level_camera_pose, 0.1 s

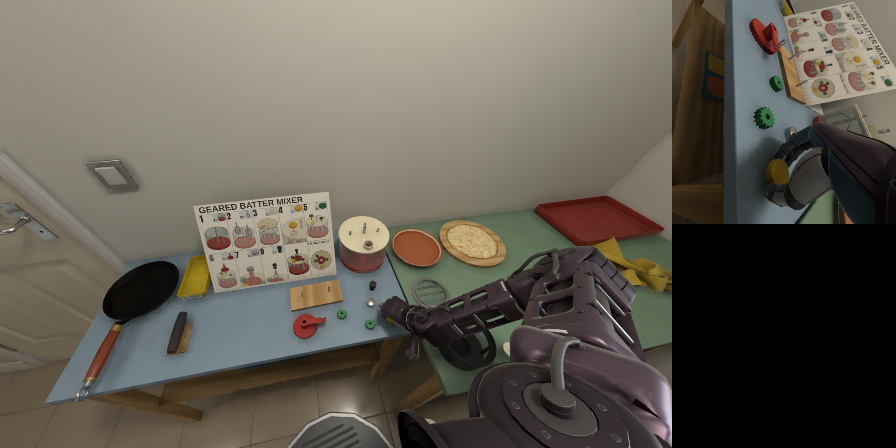R 171 686 296, 20 95 24, -77 0 64, 28, tips 13 18 104, 20 58 106, 5 59 106, -9 33 55, -18 33 49. Base. Head -21 44. Camera 703, 0 70 72, 100 0 0
R543672324520595524423500564028t500500500i500500500m500500500r500500500l500500500 B500500500 E500500

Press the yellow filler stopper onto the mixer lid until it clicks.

R543672324520595524423500564012t502519495i499492498m500492497r500500497l500500498
